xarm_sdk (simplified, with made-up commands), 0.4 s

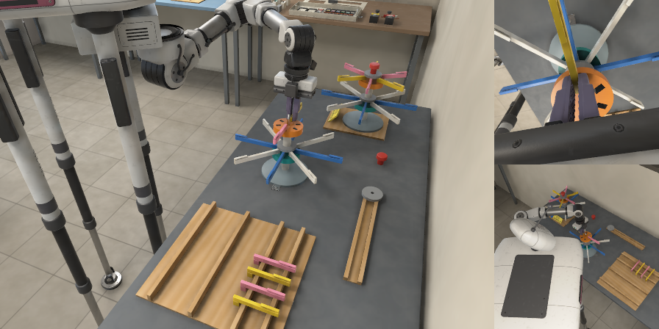R 579 -166 987, -4 -5 -100, 78 -63 0, 7. Base. Camera 206 -1047 1538, 20 77 -61, 97 -26 -1
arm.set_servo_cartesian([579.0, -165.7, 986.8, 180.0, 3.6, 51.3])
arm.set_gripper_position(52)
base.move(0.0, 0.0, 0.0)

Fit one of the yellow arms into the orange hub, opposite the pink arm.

arm.set_servo_cartesian([578.5, -166.2, 988.8, 179.8, 0.2, 51.3])
arm.set_gripper_position(152)
base.move(0.0, 0.1, 0.0)
